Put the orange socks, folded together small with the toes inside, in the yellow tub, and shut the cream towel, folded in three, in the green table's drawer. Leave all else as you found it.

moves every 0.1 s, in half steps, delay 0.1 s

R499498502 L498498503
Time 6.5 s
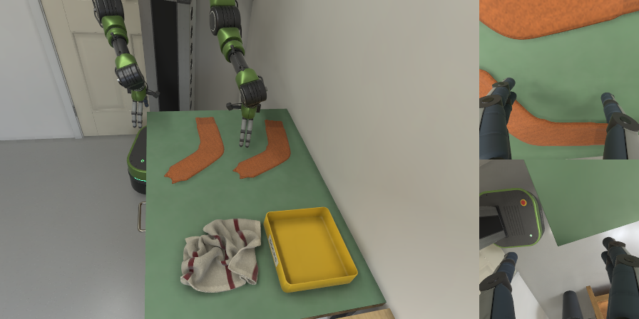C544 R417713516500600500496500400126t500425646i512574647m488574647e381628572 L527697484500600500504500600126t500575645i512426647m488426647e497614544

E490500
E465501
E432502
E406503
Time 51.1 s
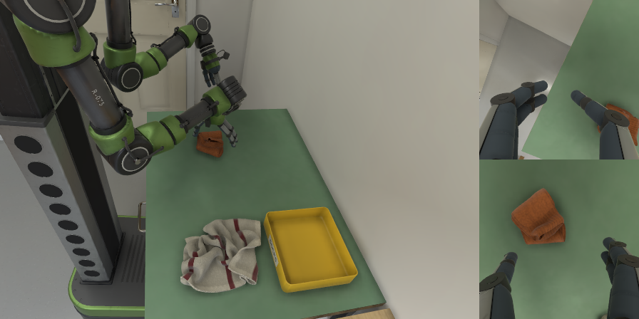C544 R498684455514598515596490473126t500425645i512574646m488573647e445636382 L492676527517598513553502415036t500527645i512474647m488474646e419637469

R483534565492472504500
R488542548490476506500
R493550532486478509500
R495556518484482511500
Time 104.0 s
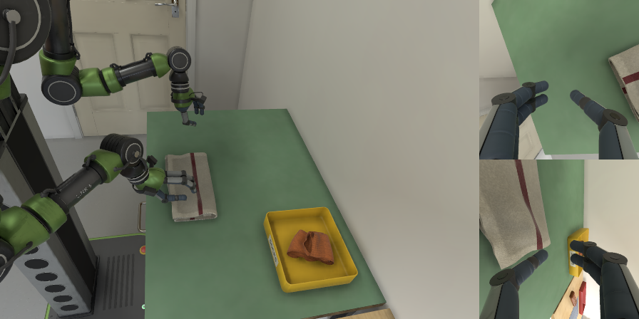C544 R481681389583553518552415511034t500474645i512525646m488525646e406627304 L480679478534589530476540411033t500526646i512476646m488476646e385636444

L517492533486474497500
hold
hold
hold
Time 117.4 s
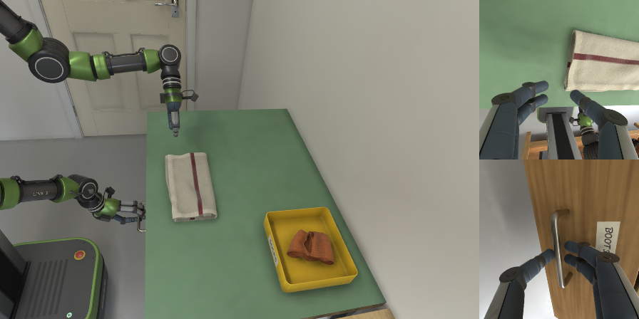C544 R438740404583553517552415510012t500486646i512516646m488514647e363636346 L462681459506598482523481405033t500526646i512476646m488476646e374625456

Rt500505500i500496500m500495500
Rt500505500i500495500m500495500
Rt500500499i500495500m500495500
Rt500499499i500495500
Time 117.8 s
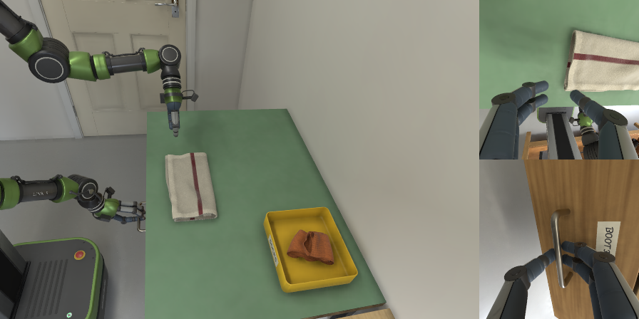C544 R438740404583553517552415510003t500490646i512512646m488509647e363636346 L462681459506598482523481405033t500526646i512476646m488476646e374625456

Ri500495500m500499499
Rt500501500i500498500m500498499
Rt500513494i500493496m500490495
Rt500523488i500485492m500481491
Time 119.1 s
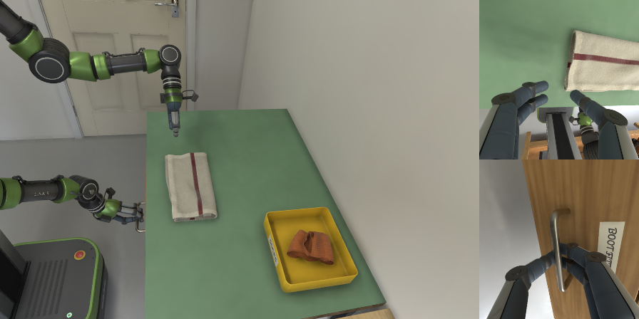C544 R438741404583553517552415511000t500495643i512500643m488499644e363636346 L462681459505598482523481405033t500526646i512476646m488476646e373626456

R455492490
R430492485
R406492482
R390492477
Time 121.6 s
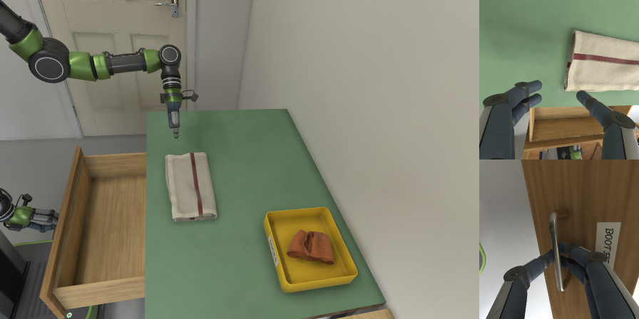C544 R375740391584552518551414511000t500490644i512502644m488502645e355637322 L462681459506598482523481405054t500536646i512465647m488465646e374625456

R484492497t500488500i500516501m500518500
R477486493t500476500i500526501m500528500
R464474488500502500500t500466499i500532501m500538499
R459460483500504502500t500480500i500522501m500522500
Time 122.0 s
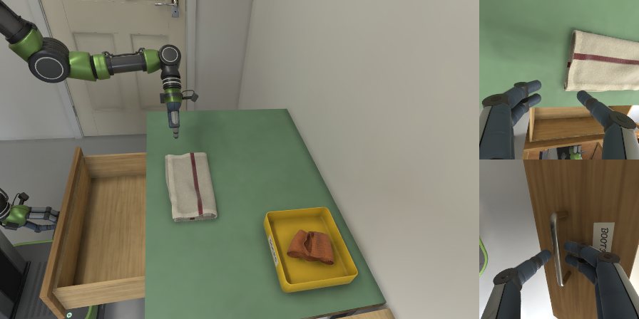C544 R373739391584552518551414511019t500479645i512515645m488516645e356637322 L462681459506598482523481405055t500536646i512465646m488465646e374625456

R465442480499512506500t500494501i500510501m500509501
R483426476497520512500t500504501
R506404473498532518500m500498501
R527386467497542522500
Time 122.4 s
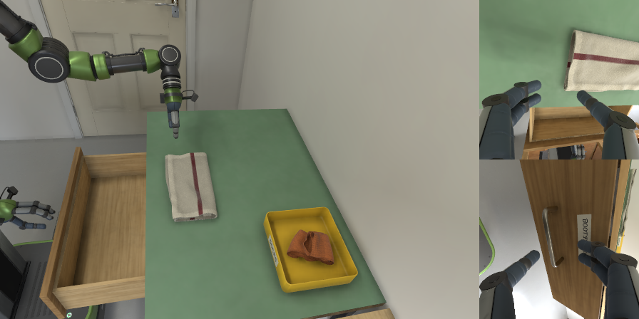C544 R367729387582555512555417507057t500462645i512536646m488537646e359636317 L462681459506598482523481405055t500536646i512465646m488465646e374625456

R544374464500550527500
R559372463502554529500
R578378468507556534500
R594390473513558535500
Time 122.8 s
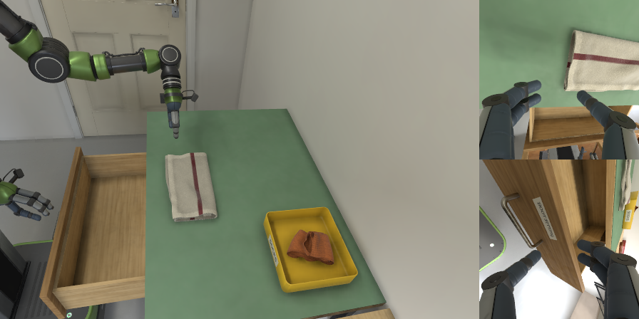C544 R374709381572568491568427490055t500463645i512536646m488536646e357634304 L462681459506598482523481405055t500536646i512465646m488465646e374625456

R607408480517558534500
R614424483522556533500
R623434487526556532500
R634440488533558529500
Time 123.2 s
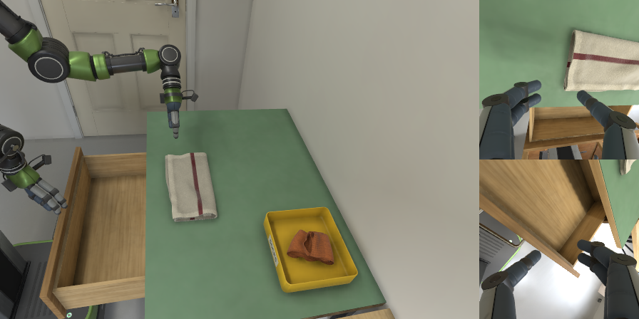C544 R391694377550584478574445460055t500463645i512536646m488536646e342633303 L462681459506598482523481405055t500536646i512465646m488465646e374625456

R642442487537560526500
R646444486542562525500
R646448488542560521500
R647456491539558519500
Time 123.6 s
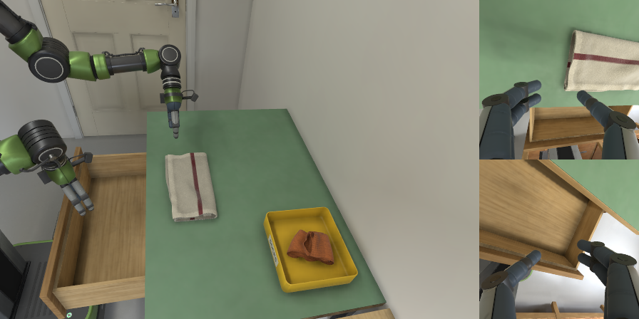C544 R414685376528595484561470427055t500463645i512536646m488536646e338636320 L462681459506598482523481405055t500536646i512465646m488465646e374625456

R648468497535552516500
R649480503532546515500
R647494511528536514500
R646506517523528515500
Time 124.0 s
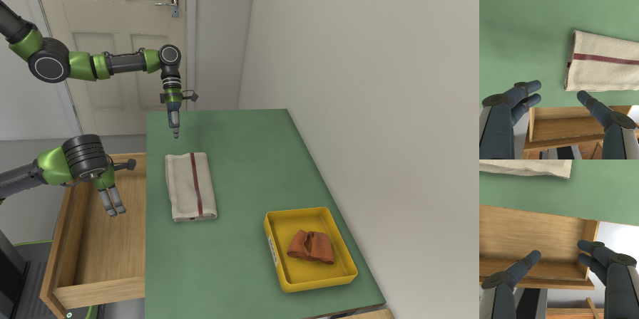C544 R438681376515599498538493408055t500463645i512536646m488536646e353638332 L462681459506598482523481405055t500536646i512465646m488465646e374625456

R645514521521522515500
R644520525519518514500
R640522526517516514500 L508508491
R632522524516514514500 L523520478
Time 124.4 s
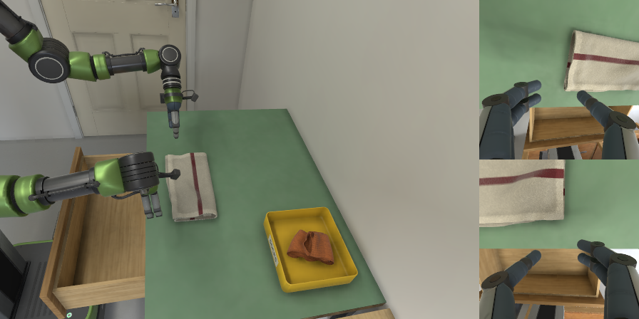C544 R463684380506599509526507404055t500463645i512536646m488536646e376634337 L462681459506598482523481405055t500536646i512465646m488465646e374625456

R614524522514512511500 L538536465
R592526520512510509500 L546546459
R568534517509506506500 L544552458
R548542516507504504500 L539554461
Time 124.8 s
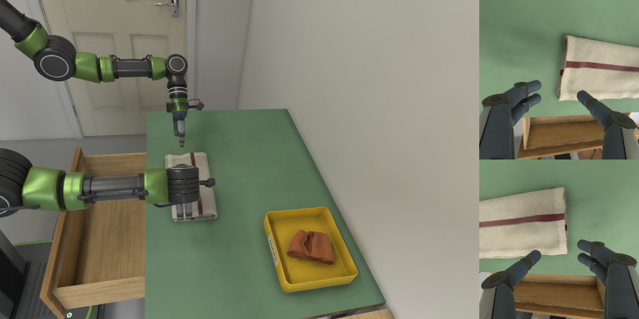C544 R481688384499599517519517403055t500463645i512536646m488536646e399625341 L469688454505598482523481405055t500536646i512465646m488465646e378623455

R530552515 L529554467
R515558515502502500500 L520556474
R503556513 L512554480
R498548510 L507548485
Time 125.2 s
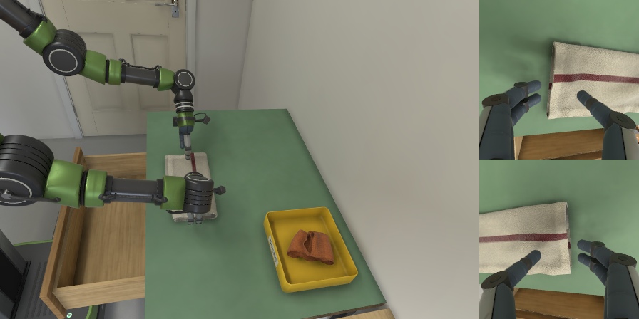C544 R487697386498598519517519403055t500463645i512536646m488536646e410617343 L474697448505598482523481405055t500536646i512465646m488465646e387617455

R496534507 L502534490
R495518503
L497506497
hold
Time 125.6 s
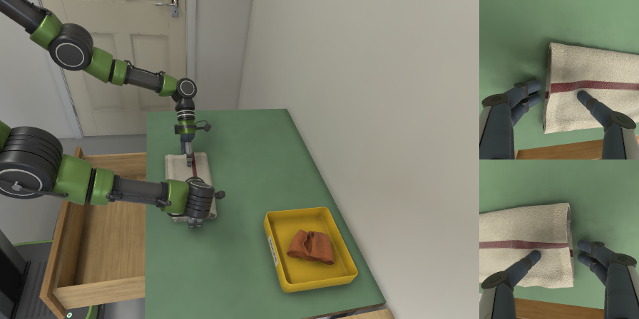C544 R487703388498598519517519403055t500463645i512536646m488536646e414613344 L475703447505598482523481405055t500536646i512465646m488465646e392613455

hold
Lm500499501
Rt500505500i500495500m500495500 Lt500495500i500505501m500504501
R498500502 L497500497
R497502503t500505500i500495500 L497502495t500495500i500505500m500505500
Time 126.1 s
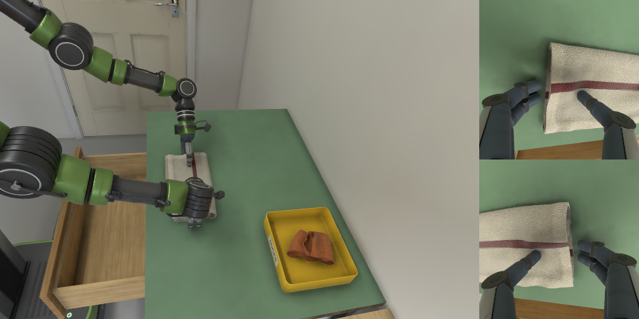C544 R487703388498598519517519403054t500464645i512535647m488535646e415613344 L475703447505598482524482405054t500536646i512466646m488466646e393612455

Rt500505500i500495500m500495500 L495502493t500495500i500506500m500505500
R497500503t500505500i500495500m500495500 L495502493t500494500i500506500m500505500
R495500503t500505500i500495500 L495502493t500494500m500505500
R495500503t500505500i500495500m500496500 Lt500494500i500505500
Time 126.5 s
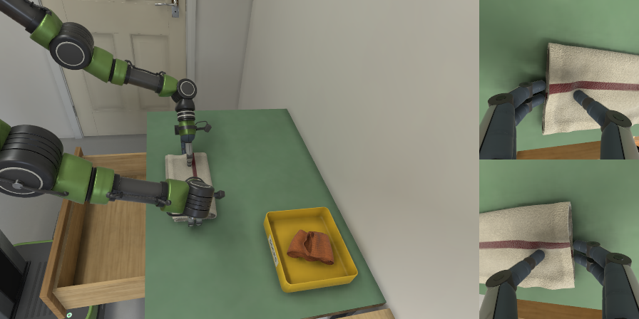C544 R487703388498598519517519403042t500470645i512529647m488530646e415613345 L475703446506598482523482405041t500530646i512472647m488471646e393612455

R495500503t500505500i500495500m500496500 L495500495t500494500i500505500m500504501
R495500503t500505500i500495500m500496500 L495500495t500494500i500505500m500504501
R497500503t500505500i500495500m500496500 L495500493t500494500i500505500m500504501
R497500503t500505500i500495500m500496501 Lt500493499i500505500m500505500
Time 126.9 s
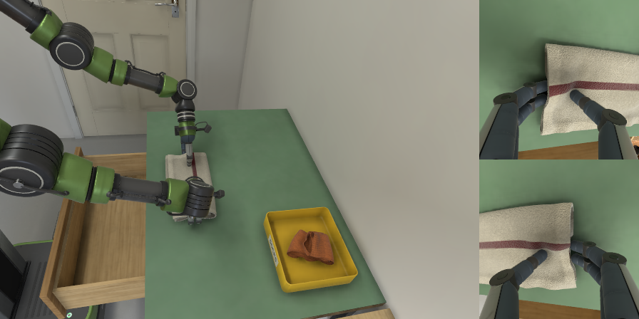C544 R487703389498598519517519403034t500474646i512524647m488525646e415613345 L475703446506598482523481405031t500525646i512478647m488476647e393612455

R497500503t500506500i500495500m500496501 L495502495t500493499i500505500m500506500
R495500503t500506500i500495500m500496500 L497502495t500493499i500505500m500506500
Rt500506500i500495500m500495500 Lt500496500i500506500m500505500
R495502503t500502499i500495500m500494500 L497502497t500499500i500506500m500505500
